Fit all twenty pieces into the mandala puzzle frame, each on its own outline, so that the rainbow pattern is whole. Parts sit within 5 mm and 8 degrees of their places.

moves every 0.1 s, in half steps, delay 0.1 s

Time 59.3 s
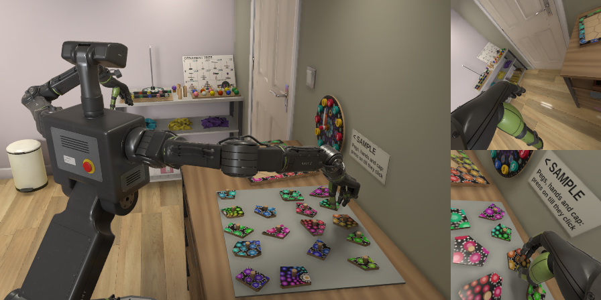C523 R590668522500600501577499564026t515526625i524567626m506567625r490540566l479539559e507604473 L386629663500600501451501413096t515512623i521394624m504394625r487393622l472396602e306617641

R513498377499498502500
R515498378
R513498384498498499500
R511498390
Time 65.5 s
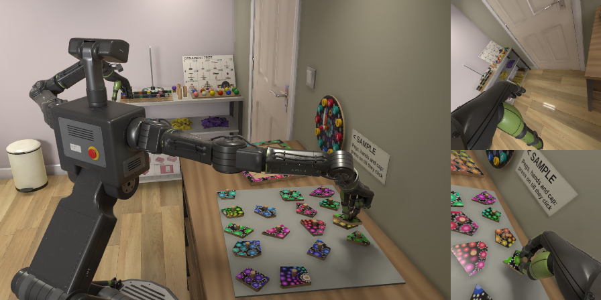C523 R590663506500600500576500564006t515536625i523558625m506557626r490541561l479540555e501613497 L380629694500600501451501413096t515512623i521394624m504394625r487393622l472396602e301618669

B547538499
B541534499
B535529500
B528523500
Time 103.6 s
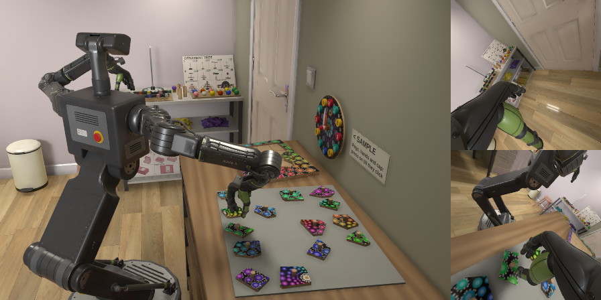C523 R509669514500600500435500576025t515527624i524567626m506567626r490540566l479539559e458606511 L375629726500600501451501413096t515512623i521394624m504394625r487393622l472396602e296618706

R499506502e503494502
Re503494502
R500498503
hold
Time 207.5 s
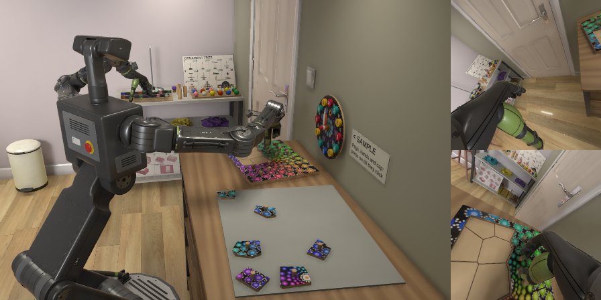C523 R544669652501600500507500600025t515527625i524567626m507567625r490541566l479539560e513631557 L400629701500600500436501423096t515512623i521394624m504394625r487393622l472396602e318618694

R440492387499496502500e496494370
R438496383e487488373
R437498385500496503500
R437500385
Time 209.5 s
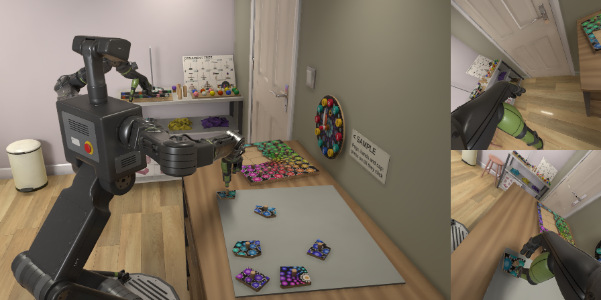C523 R500671569500600500500500600025t515527625i524567626m507567625r490541566l479539560e469607480 L400629700500600501436501423096t515512623i521394624m504394625r487393622l472396602e318618694

hold
hold
hold
R500498503
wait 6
R499512502
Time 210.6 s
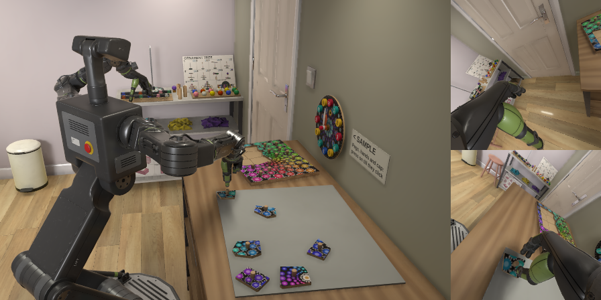C523 R500670569500600500500500600025t515527625i524567626m507567625r490541566l479539560e469607480 L400629700500600501436501423096t515512623i521394624m504394625r487393622l472396602e318618694

R499524502
R500534500
R500538500
R500532500
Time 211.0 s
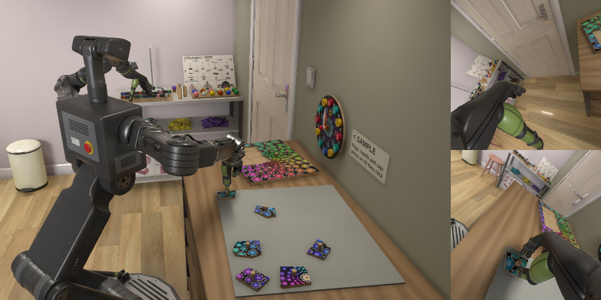C523 R500675569500600500500500600025t515527625i524567626m507567625r490541566l479539560e470607481 L400629700500600501436501423096t515512623i521394624m504394625r487393622l472396602e318618694

R500522500
R500510500
hold
hold
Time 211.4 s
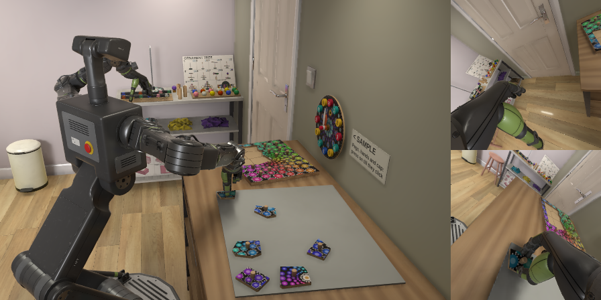C523 R500681569500600500500500600025t515527625i524567626m507567625r490541566l479539560e472607482 L400629700500600501436501423096t515512623i521394624m504394625r487393622l472396602e318618694

Rt500506500i500493500m500494500
Rm500490500
Rt500505500i500493500m500495500
Rt500505500i500495500m500495500
Rt500501499i500498499m500499499
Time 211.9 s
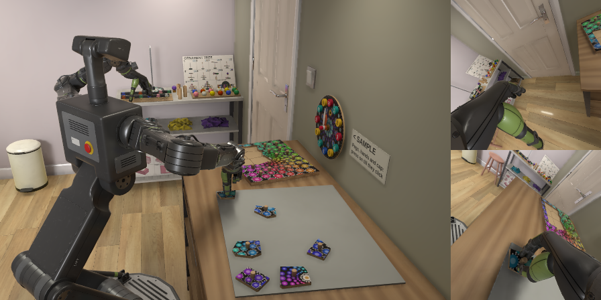C523 R500680569500600500500500600011t516533625i524559626m507559626r490541566l479539560e472607482 L400629700500600501436501423096t515512623i521394624m504394625r487393622l472396602e318618694

Rt500506498i499496498m500495498r500500499l500500498
Rt500506498i499496499r500500497
R499488502m499497500l501500497
R500476503r500500497
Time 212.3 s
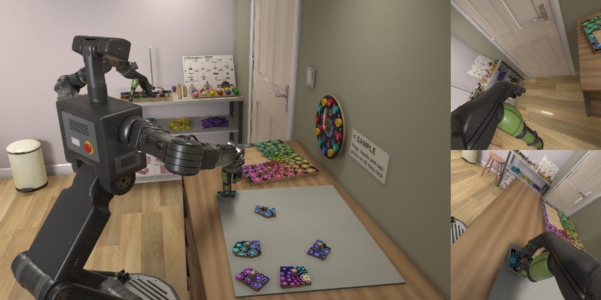C523 R500680569500600500500500600007t516535624i523556625m507557625r490541564l479539558e471607482 L400629700500600501436501423096t515512623i521394624m504394625r487393622l472396602e318618694

R502462511r500500497l501500497
R505454523m500497499r500500497
R512458545r500501498l500501498
R520468565500498500500
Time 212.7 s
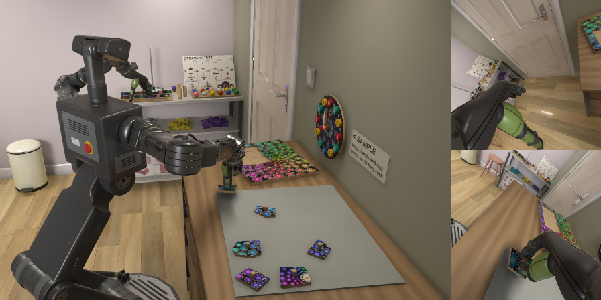C523 R501672573500600500500500600006t516535624i523556626m506557626r490540560l479539555e475608483 L400629700500600501436501423096t515512623i521394624m504394625r487393622l472396602e318618694

R525480589499496502500
R530488607
R531496615500496500500
R531498615
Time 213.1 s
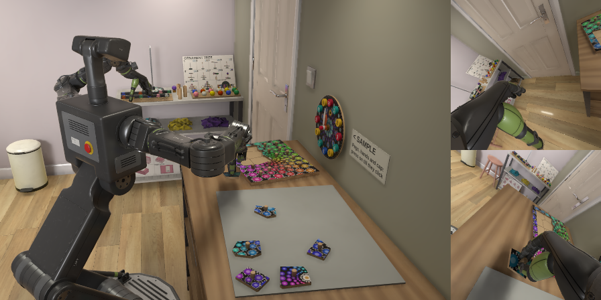C523 R506668590499600500498500600006t516535624i523556626m506557626r490541560l479540554e489614494 L400629700500600501436501423096t515512623i521394624m504394625r487393622l472396602e318618694

R530498617501498498500
R530498617501496498500e564546611
R530498614
R530498614500496497500
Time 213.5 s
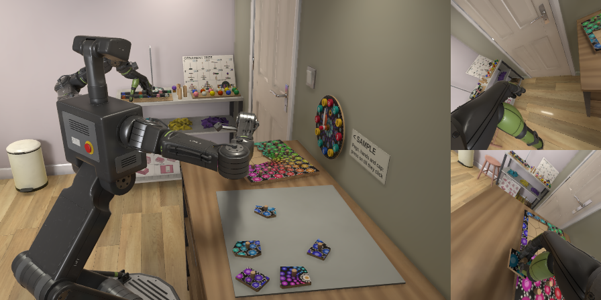C523 R513669615499600500495500600006t516535624i523556626m506557626r490541560l479540554e506626517 L400629700500600501436501423096t515512623i521394624m504394625r487393622l472396602e318618694

R530498614
R529498611501496498500
R529498611
R531498612501496498500e502498619
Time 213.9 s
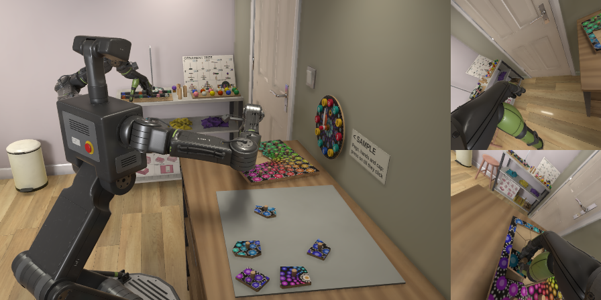C523 R520669643499600499492501600006t516535624i523556626m506557626r490541560l479540554e513633549 L400629701500600501436501423096t515512623i521394624m504394625r487393622l472396602e318618694

R529498608
R527498600502498497500
R523504582502498497500t499504499r499501499l500501499
R519508563
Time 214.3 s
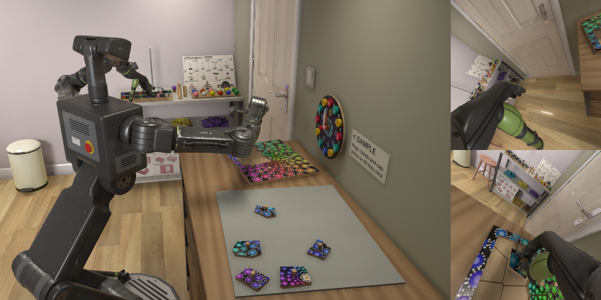C523 R526669666499600499490501600006t516535624i523556626m506557626r490541560l479540554e510631573 L400629701500600501436501423096t515512623i521394624m504394625r487393622l472396602e318618694

R514514542501498498500
R510520524
R504524508
R503522500
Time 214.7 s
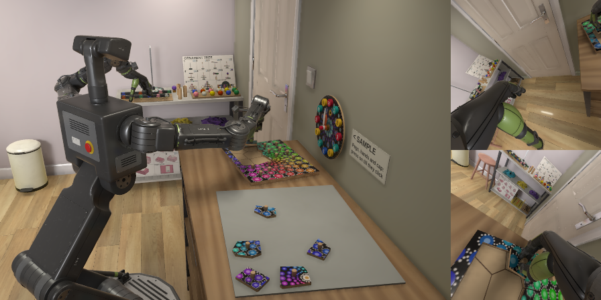C523 R528672674499600499489501599006t515535624i523556626m506557626r490542559l478541553e507632581 L400629701500600501436501423096t515512623i521394624m504394625r487393622l472396602e318618694

R501512496
R500502497
R500498497501500498500
hold
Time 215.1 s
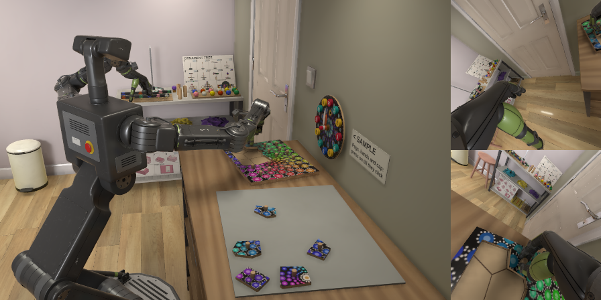C523 R529675674500600499489501599006t515535624i523556626m506557626r490542559l478541553e507633581 L400629701500600501436501423096t515512623i521394624m504394625r487393622l472396602e318618694

hold
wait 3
R498498496
hold
hold
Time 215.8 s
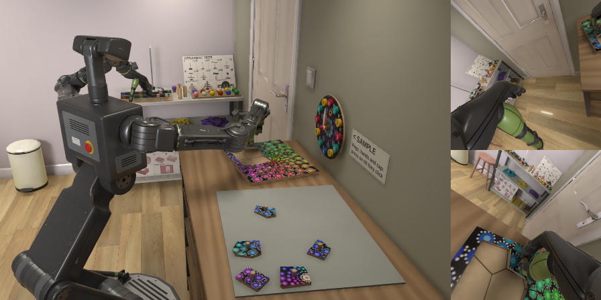C523 R528675674500600500489500599006t515535624i523556626m506557626r490542559l478541553e507633581 L400629701500600500436501423096t515512623i521394624m504394625r487393622l472396602e318618694

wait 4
R498498499502490501500
R497500498503482502500
R497506498
R500510497
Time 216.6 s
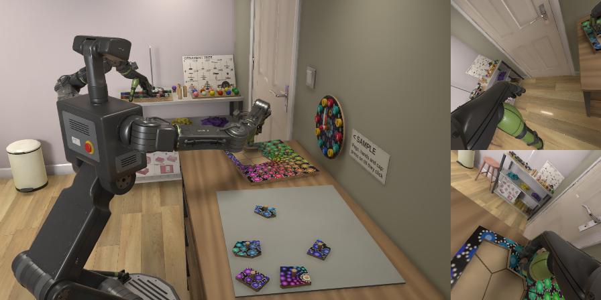C523 R528676674499600501482499598006t515535624i523556626m506557626r490542559l478541553e506634582 L400629701500600500436501423096t515512623i521394624m504394625r487393622l472396602e318618694

R501508498
R501508498
R502506501
R504504505
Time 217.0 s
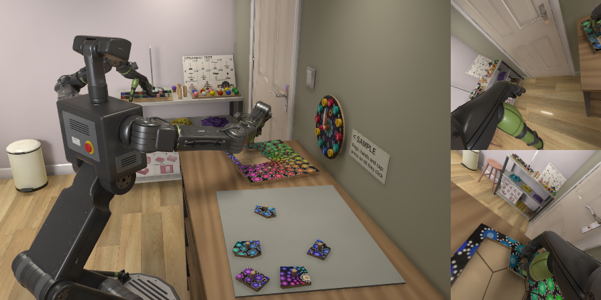C523 R528678674499600501482499598006t515535624i523556626m506557626r490542559l478541553e506635582 L400629701500600500436501423096t515512623i521394624m504394625r487393622l472396602e318618694

R504500505
R503500502
hold
hold
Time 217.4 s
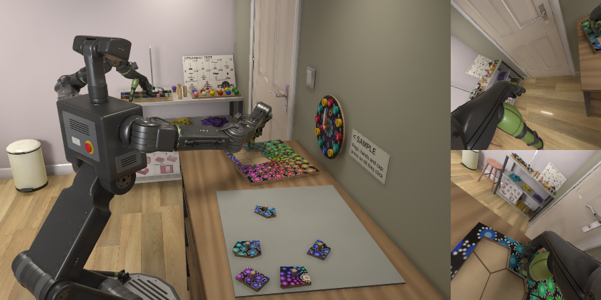C523 R529679676499600501482499598006t515535624i523555625m506556625r490542559l478541553e505635584 L400629701500600500436501423096t515512623i521394624m504394625r487393622l472396602e318618694

R500500497
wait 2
Rt500504499i500498499m500498499
Rt500501500i500499500m500499500
Rt500499500i500501500m500501500
Rt500497500i500504500m500503500
Rt500495500i500506500m500506500
Rt500491500i500511500m500511500r500499503l500500502
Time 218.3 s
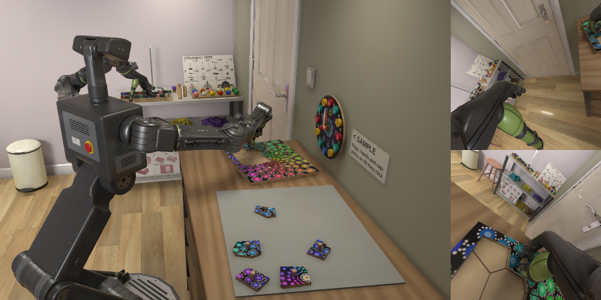C523 R529679676499600501482499598011t515532624i523558625m506558625r490542559l478541553e505635584 L400629701500600500436501423096t515512623i521394624m504394625r487393622l472396602e318618694

Rt500495500i500508500m500508500r500498503l500500503
Rm500504500r500498504l500498505
Rr500499503l501498503
Rl501499503
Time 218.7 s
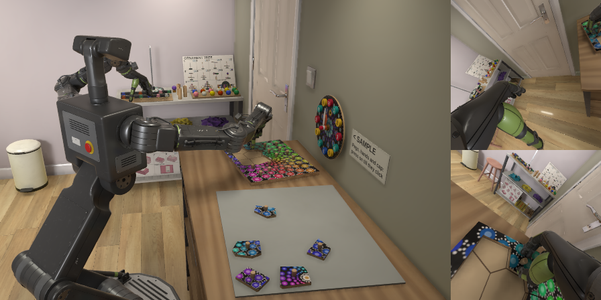C523 R529679676499600501482499598026t515526624i523567625m506567625r490540563l478540557e505635584 L400629701500600500436501423096t515512623i521394624m504394625r487393622l472396602e318618694

R498496499r500500502
R498488499
R500476497r500501502
R500464486
R501458471
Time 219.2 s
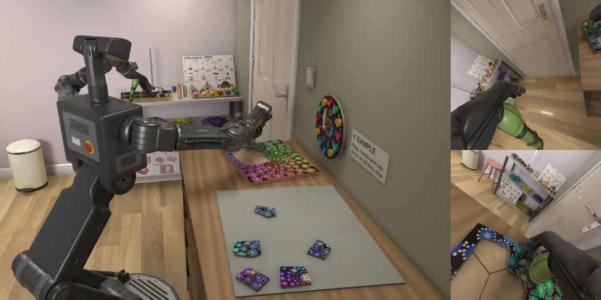C523 R529677676499600501482499598026t515526624i523567625m506567625r490540566l479539559e505634584 L400629701500600500436501423096t515512623i521394624m504394625r487393622l472396602e318618694

R501462447498504499500e525484444
R501470422498506499500
R502480394500508500500
R503488375499510502500
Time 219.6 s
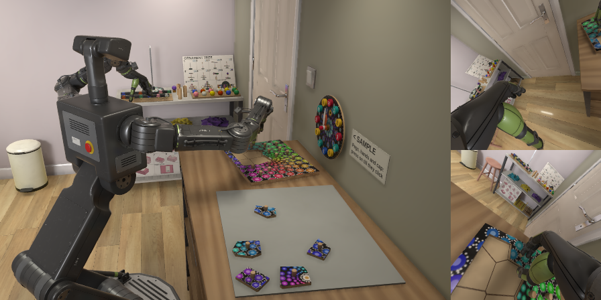C523 R530670666501600500484500599026t515526624i523567625m506567625r490540566l479539559e510632572 L400629701500600500436501423096t515512623i521394624m504394625r487393622l472396602e318618694

R504494366499510502500
R502496365499510502500
R501498366499510502500
R501498366499510502500
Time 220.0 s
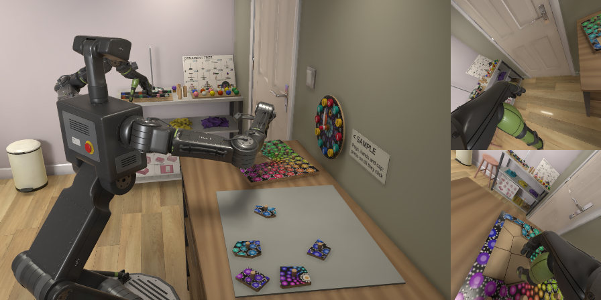C523 R531668638501600500491500600026t515526624i523567625m506567625r490541566l479539559e513632543 L400629700500600500436501423096t515512623i521394624m504394625r487393622l472396602e318618694

R501498366500510503500
R502498365499510502500
R501498366500510500500
R500498368500510500500
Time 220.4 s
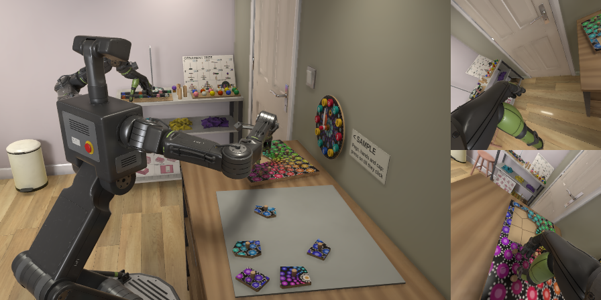C523 R531668606500600500500500600026t515526624i523567625m506567625r490541566l479539559e502624510 L400629700500600500436501423096t515512623i521394624m504394625r487393622l472396602e318618694

R503498367499510502500
R501498366499510502500e426446418
R501496366500510500500e420454426
R502496369500510500500
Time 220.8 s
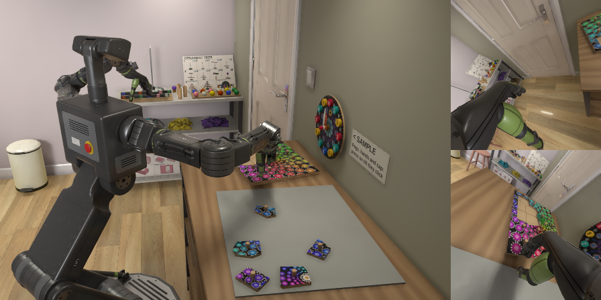C523 R532668581500600500507500600026t515526624i523567625m506567625r490541566l479539559e491614495 L400629700500600500436501423096t515512623i521394624m504394625r487393622l472396602e318618694

R501498374499508502500
R503500382499508502500
R502500404500508500500
R500502424500506500500
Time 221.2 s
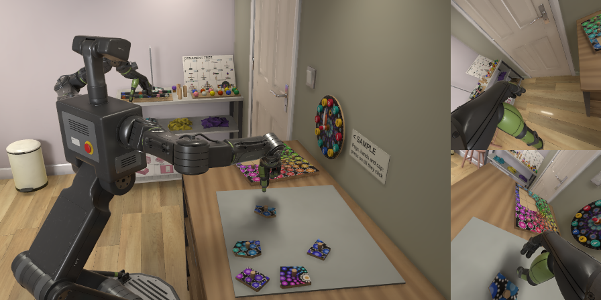C523 R533668551500600500514500599026t515526624i523567625m506567625r490541566l479539559e472607482 L400629700500600501436501423096t515512623i521394624m504394625r487393622l472396602e318618694

R500504448
R501504471497502500500
R501506488
R500506497
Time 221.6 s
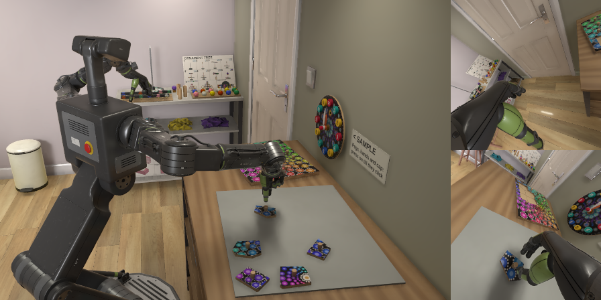C523 R533669541500600500517500599026t515526624i523567625m506567625r490541566l479539559e469607481 L400629700500600501436501423096t515512623i521394624m504394625r487393622l472396602e318618694

R499504502
hold
hold
hold
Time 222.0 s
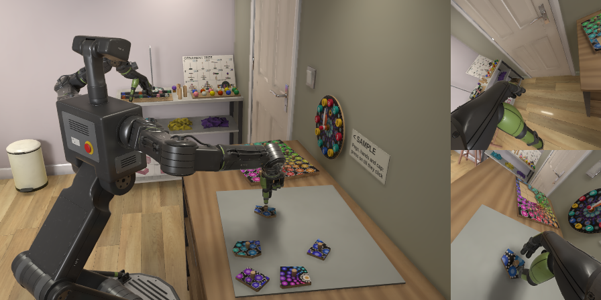C523 R533671540500600500517500599026t515526624i523567625m506567625r490541566l479539559e469607481 L400629700500600501436501423096t515512623i521394624m504394625r487393622l472396602e318618694

hold
hold
R499498504
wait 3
R499498502
hold
hold
R499510502
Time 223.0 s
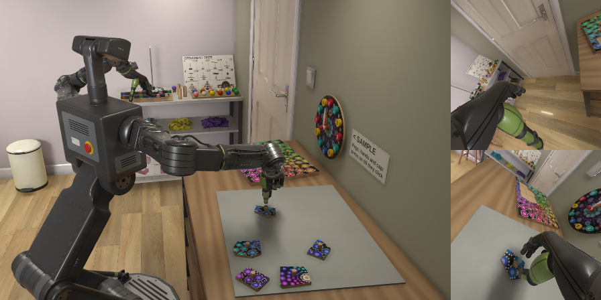C523 R533671541500600500517500599026t515526624i523567625m506567625r490541566l479539559e469607481 L400629700500600501436501423096t515512623i521394624m504394625r487393622l472396602e318618694

R499522502
R499532502
R500538500
R500532500
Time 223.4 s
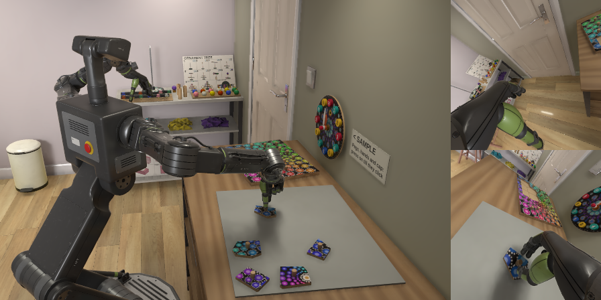C523 R533676541500600500517500599026t515526624i523567625m506567625r490541566l479539559e470607481 L400629700500600501436501423096t515512623i521394624m504394625r487393622l472396602e318618694

R499520502
R497510500
hold
hold
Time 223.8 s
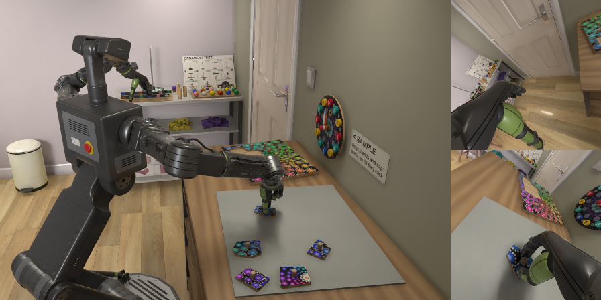C523 R533681541500600500517500599026t515526624i523567625m506567625r490541566l479539559e471609481 L400629700500600501436501423096t515512623i521394624m504394625r487393622l472396602e318618694

hold
Rt500511500i500490500m500489500
Rt501505499i500498499m500498499r500500499
Rt500504500i500496500m500496500
Rt500504500i500495500m500496500
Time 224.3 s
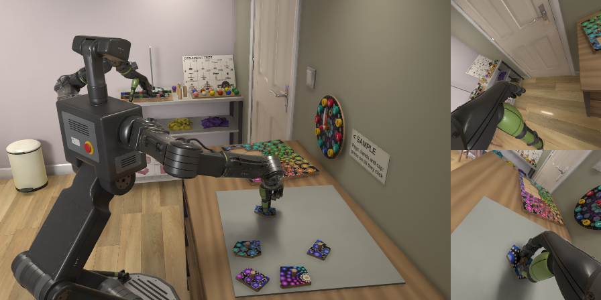C523 R533681541500600500517500599015t515533624i523562625m506562625r490540566l479539559e471609481 L400629700500600501436501423096t515512623i521394624m504394625r487393622l472396602e318618694

Rt500503500i500496500m500496500
Rt500504500i500496500m500496500
Rt500504499i500498499m500498499
Rt500505498i500497499m500497498r500500497l500500497
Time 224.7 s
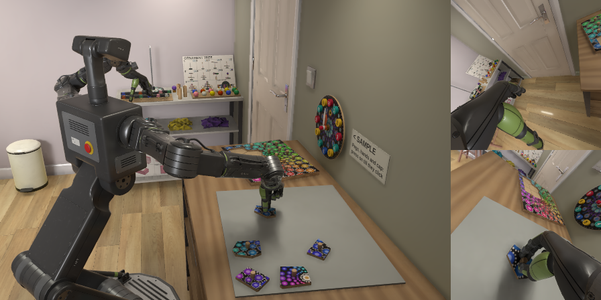C523 R533680541500600500517500599008t515535625i524558626m506558626r490540566l479539559e471609481 L400629700500600501436501423096t515512623i521394624m504394625r487393622l472396602e318618694

R499492502t500506498i499497499m500496498
R499480502r500500497
R500468507r500500497l501501498
R497456518500498500500m500497499l501501498
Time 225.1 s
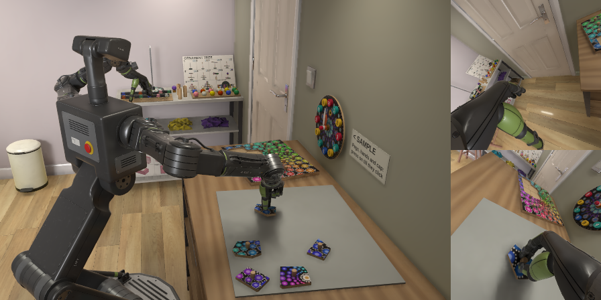C523 R533678541500600500517500599006t515536624i523557625m506558625r490540562l479539557e471608481 L400629700500600501436501423096t515512623i521394624m504394625r487393622l472396602e318618694

R493454537500496500500r500501498l500501498
R492462560500492500500
R488474587500488500500
R486484610500486500500
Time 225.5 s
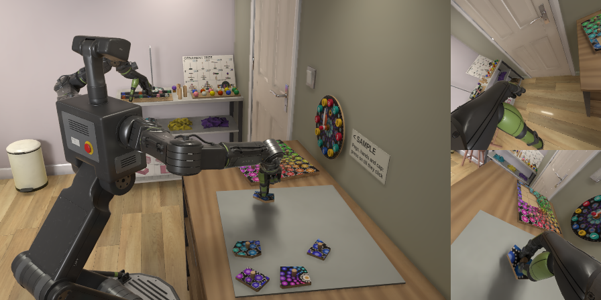C523 R531669553500600500511500599006t515536624i523557625m506558625r490541560l478541554e474607483 L400629700500600501436501423096t515512623i521394624m504394625r487393622l472396602e318618694

R483490625500484500500r500501499l500500499
R480496628500482500500
R482498627500482500500
R482498627503484500500
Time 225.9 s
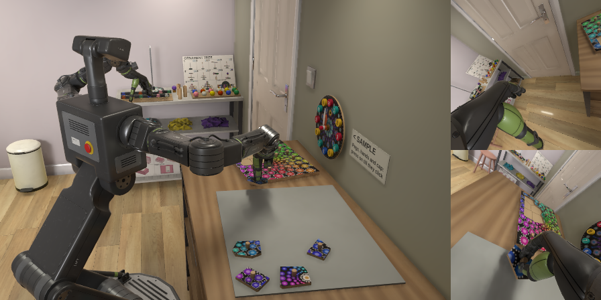C523 R528668577500600499500501600006t515536624i523557625m506558625r490542559l478541553e486611491 L400629700500600501436501423096t515512623i521394624m504394625r487393622l472396602e318618694

R482498627503484500500
R481498624500484500500
R481498624500484500500
R480498625501482498500
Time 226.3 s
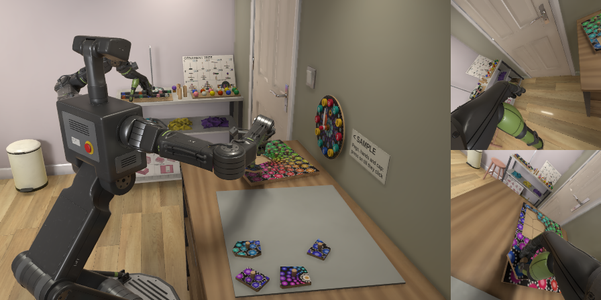C523 R524668604499600500488500599006t515536624i523557625m506558625r490542559l478541553e501623508 L400629700500600501436501423096t515512623i521394624m504394625r487393622l472396602e318618694

R480498625501482498500e546532618
R480496625501484498500
R480496625501484498500
R480498623501482498500
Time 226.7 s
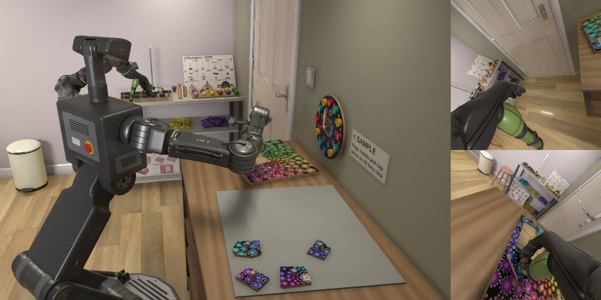C523 R520668631500600500476500597006t515536624i523557625m506558625r490542559l478541553e511631533 L400629701500600501436501423096t515512623i521394624m504394625r487393622l472396602e318618694

R482498619501484498500
R481500617500484500500
R483502601501486498500
R487504581503488500500
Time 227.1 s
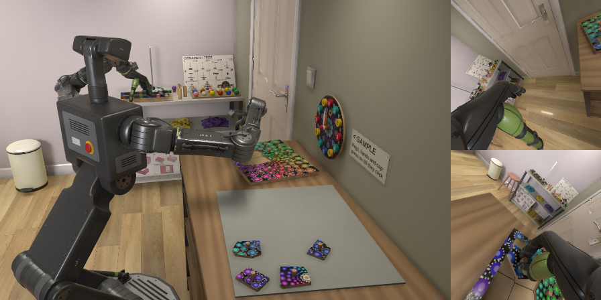C523 R516669657499600499464501593006t515536624i523557625m506558625r490542559l478541553e512634561 L400629701500600501436501423096t515512623i521394624m504394625r487393622l472396602e318618694

R490510556503492500500
R493518534
R497522518501498498500
R499524504
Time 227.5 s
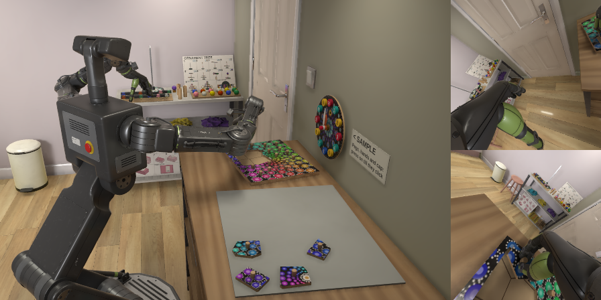C523 R514672668500600500459500591006t515536624i523557625m506558625r490542559l478541553e508634575 L400629701500600501436501423096t515512623i521394624m504394625r487393622l472396602e318618694

R500520500
hold
hold
hold
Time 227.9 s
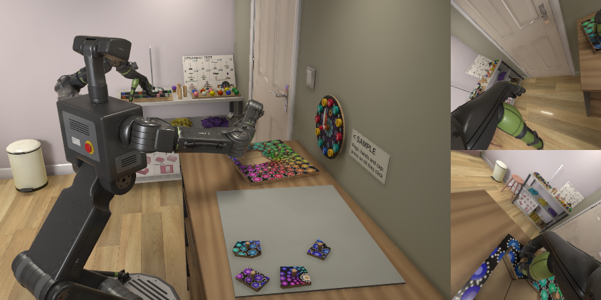C523 R514675669500600500459500591006t515536624i523557625m506558625r490542559l478541553e508636576 L400629701500600500436501423096t515512623i521394624m504394625r487393622l472396602e318618694

hold
hold
R500496493
hold
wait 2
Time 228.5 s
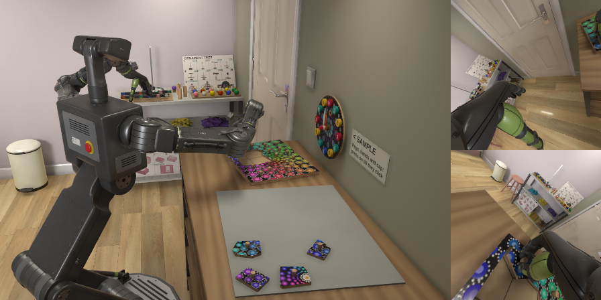C523 R514675668500600500459500591006t515536624i523557625m506558625r490542559l478541553e508636576 L400629701500600500436501423096t515512623i521394624m504394625r487393622l472396602e318618694

hold
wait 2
R497502498500492500500
R495504497500484500500
R497506498499486502500e496494509
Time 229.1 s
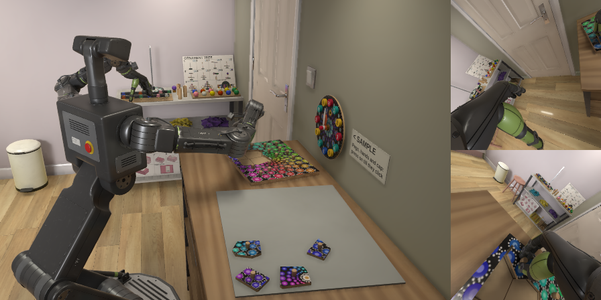C523 R514676668500600500453500588006t515536624i523557625m506558625r490542559l478541553e508637577 L400629701500600501436501423096t515512623i521394624m504394625r487393622l472396602e318618694

R500508497
R500510497
R498510499
R497506500
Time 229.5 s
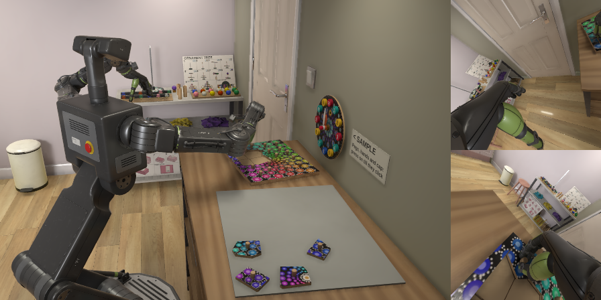C523 R514678668499600499451500587006t515536624i523557625m506558625r490542559l478541553e507636578 L400629701500600500436501423096t515512623i521394624m504394625r487393622l472396602e318618694

R496502502
R494500501
R496500499
R498502499
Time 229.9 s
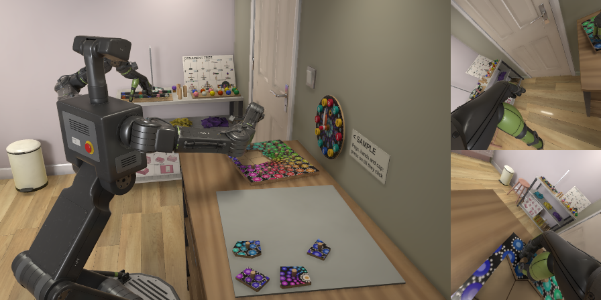C523 R513679669500600499451500587006t515536624i523557625m506557625r490542559l478541553e507637578 L400629701500600500436501423096t515512623i521394624m504394625r487393622l472396602e318618694

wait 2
R498500499t499504499i500499500m500498500
Rt500501500m500499500
Rt500499500i500501500m500501500
R498500499t500497500i500504500m500504500
Rt500495500i500506500m500506500
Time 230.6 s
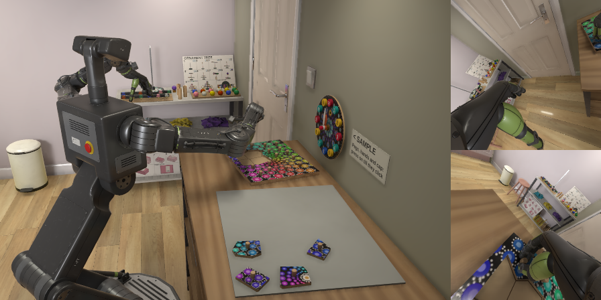C523 R513679669500600500451500587008t515534625i523557625m506557625r490542559l478541553e507637578 L400629701500600500436501423096t515512623i521394624m504394625r487393622l472396602e318618694

Rt500492500i500509500m500509500r500499503l500499502
Rt500492500m500506500r500498503l501499504
Rt500495500r500498504
Rt500500499r500499503l501499504
